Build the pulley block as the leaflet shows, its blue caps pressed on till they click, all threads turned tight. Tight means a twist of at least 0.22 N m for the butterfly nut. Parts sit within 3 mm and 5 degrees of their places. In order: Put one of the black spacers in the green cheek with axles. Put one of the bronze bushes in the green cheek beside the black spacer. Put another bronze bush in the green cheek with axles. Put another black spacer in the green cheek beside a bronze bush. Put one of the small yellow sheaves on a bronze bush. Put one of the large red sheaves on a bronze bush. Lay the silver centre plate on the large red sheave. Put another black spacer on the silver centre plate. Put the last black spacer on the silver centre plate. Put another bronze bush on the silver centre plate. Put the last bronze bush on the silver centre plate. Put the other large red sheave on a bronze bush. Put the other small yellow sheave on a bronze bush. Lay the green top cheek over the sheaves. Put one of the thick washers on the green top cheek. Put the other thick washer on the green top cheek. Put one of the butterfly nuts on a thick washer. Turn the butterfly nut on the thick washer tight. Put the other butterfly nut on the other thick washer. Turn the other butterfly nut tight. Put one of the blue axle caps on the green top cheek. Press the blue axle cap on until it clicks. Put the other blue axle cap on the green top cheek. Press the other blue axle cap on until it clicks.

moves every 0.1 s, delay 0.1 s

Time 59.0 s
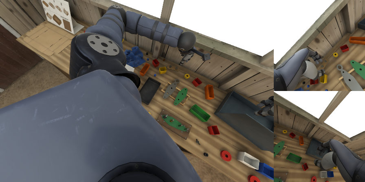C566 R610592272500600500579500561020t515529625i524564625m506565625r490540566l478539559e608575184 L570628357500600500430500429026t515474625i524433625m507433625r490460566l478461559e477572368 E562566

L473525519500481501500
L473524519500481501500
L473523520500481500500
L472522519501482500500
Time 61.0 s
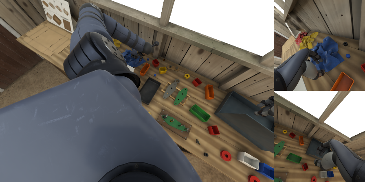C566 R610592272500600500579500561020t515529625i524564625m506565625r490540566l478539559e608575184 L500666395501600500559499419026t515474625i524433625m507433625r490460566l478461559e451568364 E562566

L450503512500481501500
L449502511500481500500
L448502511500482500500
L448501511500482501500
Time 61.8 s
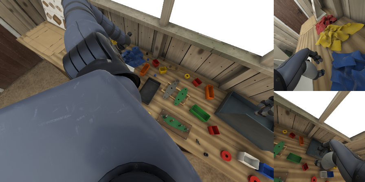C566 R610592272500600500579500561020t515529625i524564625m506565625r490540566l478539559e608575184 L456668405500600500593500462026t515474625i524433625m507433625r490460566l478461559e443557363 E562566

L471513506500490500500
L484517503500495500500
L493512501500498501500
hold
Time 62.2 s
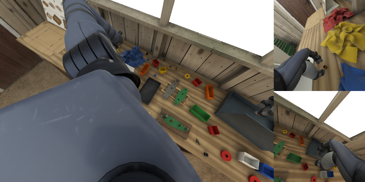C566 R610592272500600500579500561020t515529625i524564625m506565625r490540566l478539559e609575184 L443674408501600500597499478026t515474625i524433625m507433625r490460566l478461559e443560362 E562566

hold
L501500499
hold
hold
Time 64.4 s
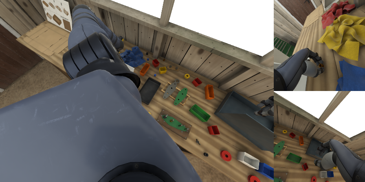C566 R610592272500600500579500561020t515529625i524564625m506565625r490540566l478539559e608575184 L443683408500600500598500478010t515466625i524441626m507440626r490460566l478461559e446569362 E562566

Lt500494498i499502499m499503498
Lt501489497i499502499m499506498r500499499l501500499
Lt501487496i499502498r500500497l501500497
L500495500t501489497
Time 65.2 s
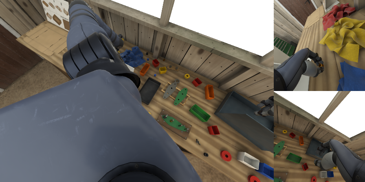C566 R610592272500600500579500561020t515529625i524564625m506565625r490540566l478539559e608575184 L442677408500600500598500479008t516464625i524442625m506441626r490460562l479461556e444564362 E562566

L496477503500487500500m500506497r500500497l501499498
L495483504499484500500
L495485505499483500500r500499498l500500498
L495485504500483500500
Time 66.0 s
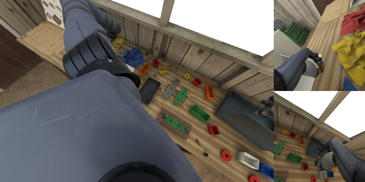C566 R610592272500600500579500561020t515529625i524564625m506565625r490540566l478539559e608575184 L439660411500600500598500521008t515464625i524442625m506441626r490459557l479460552e442556363 E562566

L499498501r500498499
hold
hold
hold
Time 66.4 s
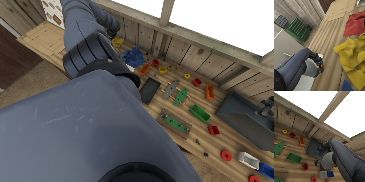C566 R610592272500600500579500561020t515529625i524564625m506565625r490540566l478539559e608575184 L438659411500600500596500527008t515464625i524442625m506441626r490457556l478459551e442556363 E562566

L510499495500504500500
L522499489500509500500
L535499484500514500500
L543499480500517500500
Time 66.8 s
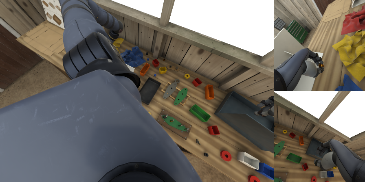C566 R610592272500600500579500561020t515529625i524564625m506565625r490540566l478539559e609575184 L444659408500600500598500518008t515464625i524442625m506441626r490457556l478459551e442555362 E562566

L547499478500518500500
L547499477500518500500
L547499477500519500500
L548499477500519500500
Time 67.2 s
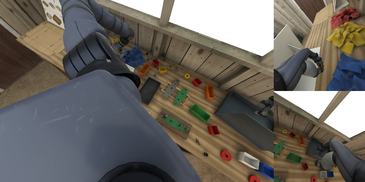C566 R610592272500600500579500561020t515529625i524564625m506565625r490540566l478539559e608575184 L464658399500600500600500491008t515464625i524442625m506441626r490457556l478459551e442555363 E562566

L548500476500519500500
L547500476500519500500e514515504
L546500476500518500500e516516504
L546500476500518500500
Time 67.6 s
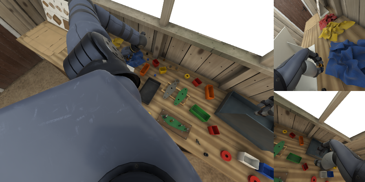C566 R610592272500600500579500561020t515529625i524564625m506565625r490540566l478539559e608575184 L485658389500600500593500463008t515464625i524442625m506441626r490457556l478459551e447561364 E562566

L545502474499519500500
L545502474500519499500
L545502474500519500500
L545502474500519500500
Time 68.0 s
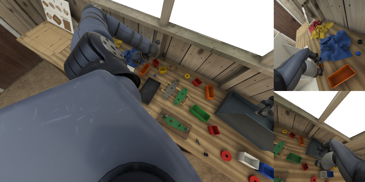C566 R610592272500600500579500561020t515529625i524564625m506565625r490540566l478539559e608575184 L504658378500600500579500439008t515464625i524442625m506441626r490457556l478459551e454570365 E562566

L545502473500519500500
L544503472500518500500
L544503472500518500500
L544503472500519499500
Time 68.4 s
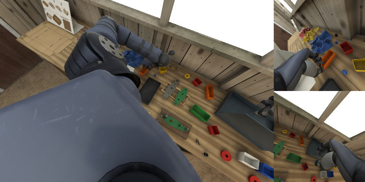C566 R610592272500600500579500561020t515529625i524564625m506565625r490540566l478539559e608575184 L524659366499600500559500419008t515464625i524442625m506441626r490457556l478459551e466580364 E562566

L543503472500519499500e532515495
L543503471500519500500
L542502471500519500500
L540502470500519500500
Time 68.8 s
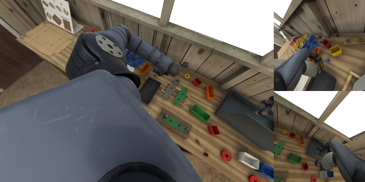C566 R610592272500600500579500561020t515529625i524564625m506565625r490540566l478539559e608575184 L542661354500600500534500406008t515464625i524442625m506441626r490457556l478459551e480588361 E562566

L537502469500518500500
L535502467500518500500t499491497m500507497e530508489
L533501465499519499500e529505489
L530500464499519499500e526505489
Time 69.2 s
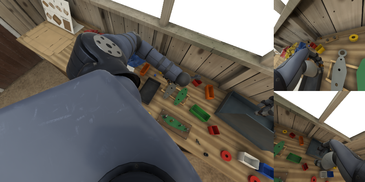C566 R610592272500600500579500561020t515529625i524564625m506565625r490540566l478539559e608575184 L558662340499600500507500400008t515464625i524442625m506441626r490457556l478459551e493593357 E562566

L526500462500519500500e525506488
L523499461500519500500e524506487
L520498458500519500500e522505487
L516497456500519499500e521505486
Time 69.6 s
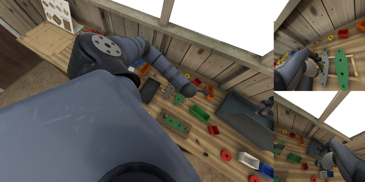C566 R610592272500600500579500561020t515529625i524564625m506565625r490540566l478539559e608575184 L569661323499600500478500402008t515465625i524443625m507441626r490457556l478459551e504595351 E562566

L510496453500518499500t500490497e519505486
L505495450499518500500e518505485
L500494448499518500500t500489497e518505484
L496494447500518500500e518506483
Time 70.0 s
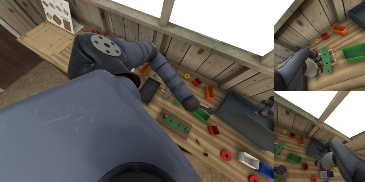C566 R610592272500600500579500561020t515529625i524564625m506565625r490540566l478539559e608575184 L573660303500600500452500412008t515465625i524443625m507441626r490457556l478459551e513598345 E562566

L493494447500518500500m499508497e518507481
L493493448500518500500e518506479
L493495451499517500500t500489497e517505478
L494498455499515500500i499504499m500508496e515505478
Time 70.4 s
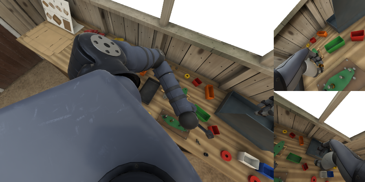C566 R610592272500600500579500561020t515529625i524564625m506565625r490540566l478539559e608575184 L571657280500600500431500428007t515464625i524443625m506441626r490457556l478459551e521600337 E562566

L495505465500511500500t500488496e511506481
L497510477500507500500
L498508489
Li499505498
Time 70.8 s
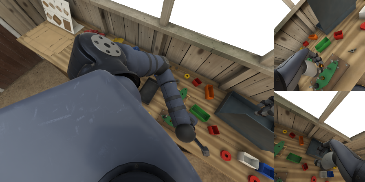C566 R610592272500600500579500561020t515529625i524564625m506565625r490540566l478539559e608575184 L569659267500600500421500439007t515464625i524443625m506441626r490457556l478459551e526603329 E562566

hold
L500500501500501500500
hold
L500500500500500500500
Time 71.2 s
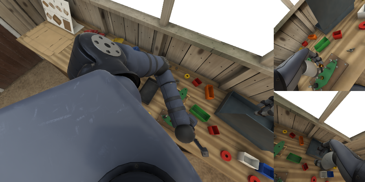C566 R610592272500600500579500561020t515529625i524564625m506565625r490540566l478539559e608575184 L569660266500600500420500439007t515464625i524443625m506442626r490457556l478459551e526603328 E562566

hold
hold
R500509492500496500500t500495500i500505500m500505500 L501507499
R501520483500492500500 L501513498
R503530472500488500500 L501514498
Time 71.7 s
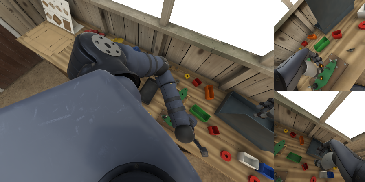C566 R610595270500600500577500564024t515527625i524566625m506567625r490540566l478539559e608576182 L569662266500600500421500439007t515464625i524443625m506442626r490457556l478459551e526604327 E562566

R504536465500483500500 L500512498
R504539462500481500500 L500512499
R503540463501482500500 L500513500
R501542465501483500500 L499518500e499503497
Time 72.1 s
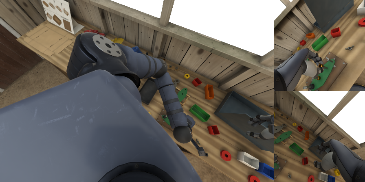C566 R612613254500600500556500583030t515524625i524569625m506570625r490540566l478539559e599580154 L569668266500600500421500439007t515465625i524443625m506442625r490457556l478459551e524606327 E562566

R498544466500484500500 L499522501
R496545468500486500500 L500522500
R493546469500488500500 L500519500
R491547471500490501500 L500510500
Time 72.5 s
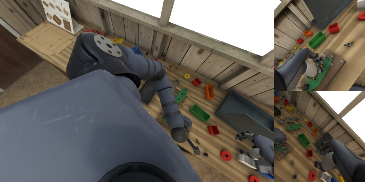C566 R611629241500600500539500592030t515524625i524569625m506570625r490540566l478539559e591579141 L569676266500600500421500439007t515465625i524443625m506442625r490457556l478459551e523608325 E562566

R490546473500491500500 L499503500
R490545476500493500500
R491544479500494500500
R494542483500495500500
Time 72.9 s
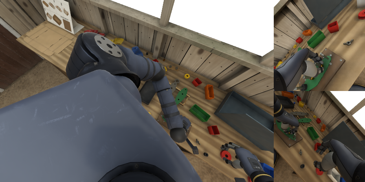C566 R607649230500600500527500596030t515524625i524569625m506570625r490540566l478539559e584578133 L569678266500600500421500439007t515464625i524443625m506442625r490457556l478459551e523609324 E562566

R495540488500496500500e498507502
R496537493500497500500
R498534496
R498530498
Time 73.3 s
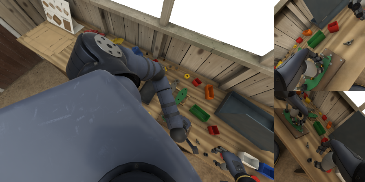C566 R605668225500600500522500598030t515524625i524569625m506570625r490540566l478539559e582582134 L569678266500600500421500439007t515464625i524443625m506442625r490457556l478459551e522609324 E562566

R500524499
R500514499
hold
hold
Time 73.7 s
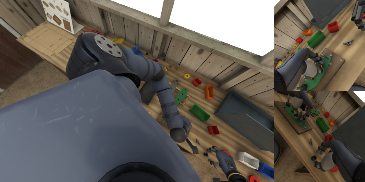C566 R605675225500600500522500598030t515524625i524569625m506570625r490540566l478539559e582586135 L569678266500600500421500439007t515464625i524443625m506442625r490457556l478459551e522609324 E562566

hold
hold
R500508501 Lt500490497i499503499m500506497
R500516502 Lt500497499i500501500m500502499
R500519501 Lt500501500i500499500m500499500
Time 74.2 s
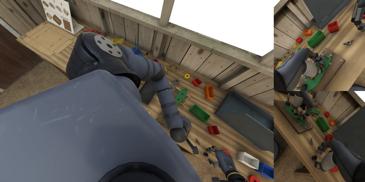C566 R605677225500600500522500598030t515524625i524569625m506570625r490540566l478539559e582586136 L569678266500600500421500439008t515464625i524443625m506441625r490457556l478459551e522609324 E562566

R500516500 L500498501t500502500i500498500m500498500
R499510500 L500490500t500503500i500497500m500497500
L500480500t500504500i500496500m500496500
L500472500t500512500i500488500m500489500r500502503l500501502e507491506
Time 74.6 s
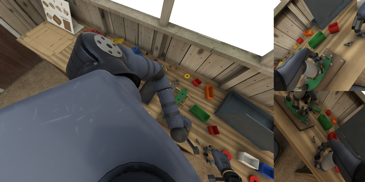C566 R605683225500600500522500598030t515524625i524569625m506570625r490540566l478539559e582590138 L569675266500600500421500439013t515467625i524440625m506438626r490457556l478459551e523608325 E562566

L500469501t500518500i500481500m500483500r500503504l500502505e509489507
L501467502500501500500i500485500r500502506l500501504e508488508
L501465503500502500500i500491500e506487509
L501463506500505500500l501500502e506484513
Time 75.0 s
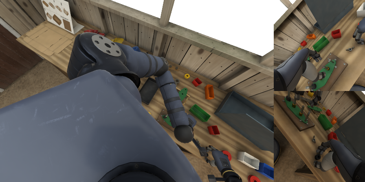C566 R605683225500600500522500598030t515524625i524569625m506570625r490540566l478539559e582590138 L569661266500600500420500440047t515484625i524422625m506422626r490460561l478460556e525604328 E562566

L502461511500508500500r500500502l500500502e504479519
L502460517500512501500r500500502e501473527
L503461521500516501500r500500502l500500502e496467533
L503464524500518500500r500500502e490465536
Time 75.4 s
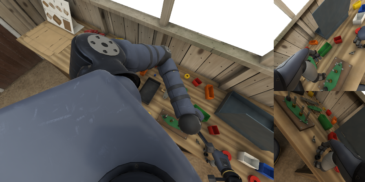C566 R605683225500600500522500598030t515524625i524569625m506570625r490540566l478539559e582590138 L570644272500600500412500452050t515486625i524421625m506421626r490460564l478460558e527595336 E562566

L502466525500518500500r500500502e483465537
L497471526500518500500l501500501e475467537
L492476527500519500500e467468536
R500500500 L485483529500519500500e458470535
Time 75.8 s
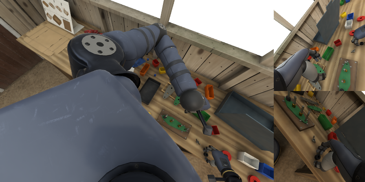C566 R605683225500600500522500598030t515524625i524569625m506570625r490540566l478539559e582590138 L570631283500600500403500478050t515486625i524421625m506421626r490460566l479460559e520580352 E562566

L479488531500518500500
L472494532499518500500
L467499532499518500500
L463504532500518500500
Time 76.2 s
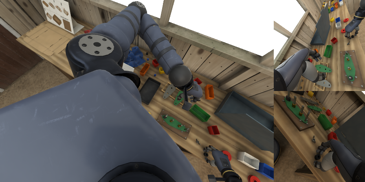C566 R605683225500600500522500598030t515524625i524569625m506570625r490540566l478539559e582590138 L558626298500600500400500509050t515486625i524421625m506421626r490460566l479460559e490566368 E562566

L461509529500518500500
L461515521500519500500
L463520514500519500500
L466524504500518501500
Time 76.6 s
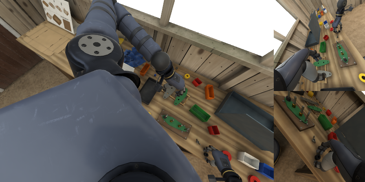C566 R605683225500600500522500598030t515524625i524569625m506570625r490540566l478539559e582590138 L544631307501600500405500532050t515486625i524421625m506421626r490460566l479460559e469561369 E562566

L469528495500518501500
L471533485500519500500
L474536477500518500500e510511501
L477537471500517500500
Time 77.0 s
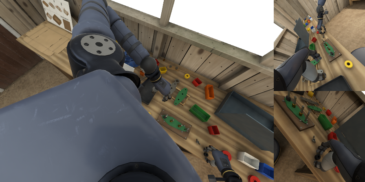C566 R605683225500600500522500598030t515524625i524569625m506570625r490540566l478539559e582590138 L530644303500600500418500557050t515486625i524421625m506421626r490460566l479460559e459560368 E562566

L479536470500516500500
L482536472500514500500
L484535475500511500500
L487534480500509500500
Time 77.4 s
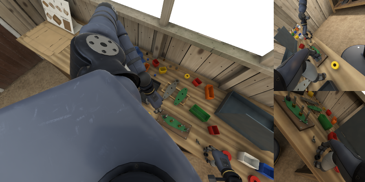C566 R605683225500600500522500598030t515524625i524569625m506570625r490540566l478539559e582590138 L522660291500600500432500574050t515486625i524421625m506421626r490460566l479460559e467570368 E562566

L491532486500507500500
L495529493
L498523497499501500500
L499513499
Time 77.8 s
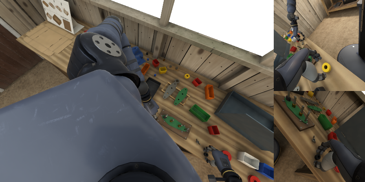C566 R605683225500600500522500598030t515524625i524569625m506570625r490540566l478539559e582590138 L518673286500600500439500579050t515486625i524421625m506421626r490460566l479460559e472580365 E562566

L500504500500500500500
hold
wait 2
Rt500507500i500495500m500495500 L500500500
hold
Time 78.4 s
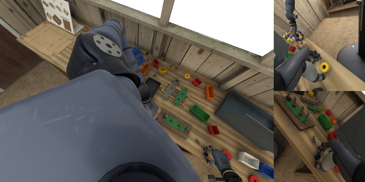C566 R605683225500600500522500598030t515524625i524569625m506569625r490540566l478539559e582590138 L518675286500600500439500579050t515486625i524421625m506421626r490460566l479460559e473582364 E562566

Rt500507500i500495500m500495500
Rt500506500i500495500m500495500
Rt500505500i500495500m500495500
Rt500505500i500495500m500495500
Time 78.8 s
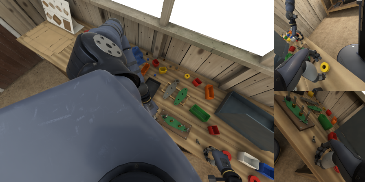C566 R605683225500600500522500598015t515532625i524562626m506563626r490540566l478539559e582590138 L518675286500600500439500579050t515486625i524421625m506421626r490460566l479460559e473583364 E562566

Rt500503499i499499500m500499499
Rt500509497i499497499m500497498r500501499
Rt501514495i498495498m500495497r500500497l501500497
Rt501516494i499493497m499493497
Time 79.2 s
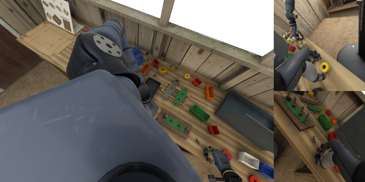C566 R605683225500600500522500598013t515534625i524561626m506562625r490540566l478539559e582590138 L518675286500600500439500579050t515486625i524421625m506421626r490460566l479460559e473583364 E562566

R500495500r500500497
R500485500t501514495i499492497m500492497r500500497l501501498
R500475501m500492497l500501498
R499468502r500500497l500500498
